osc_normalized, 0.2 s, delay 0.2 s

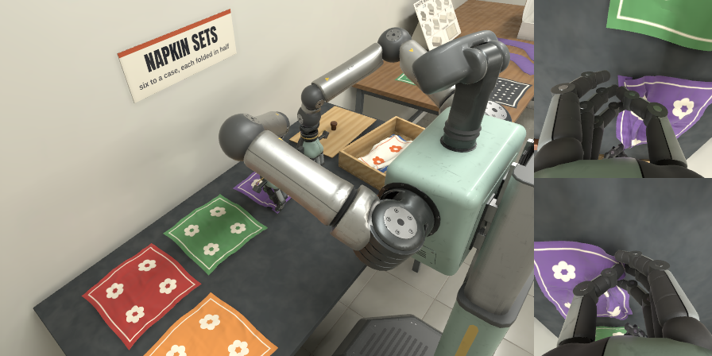R 546 -132 54, 1 0 -100, -100 0 -1, 0, tips 0 -7 145, 23 -1 144, 0 9 148, -23 -6 144. L 543 59 54, 2 -1 -100, 100 2 2, 0, tips 0 -2 142, 23 -26 146, 0 -13 149, -23 6 144. Base. Camera -122 714 934, 56 -53 -64, -73 -67 -9

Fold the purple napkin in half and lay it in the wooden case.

[-0.004, 0.002, 0.002, 0.003, 0.013, 0.014, 1.00, 0.000, 0.000, 0.000, 0.000, 0.000, 0.000, 0.000, 0.000, 0.000, 0.000, 0.000, 0.000, 0.000, 0.000, 0.000, 0.000, 0.000, 0.000, 1.00, 0.000, 0.040, 0.019, 0.000, -0.027, 0.006, 0.000, -0.032, 0.015, 0.000, -0.017, 0.006, 0.000, 0.000, 0.000]
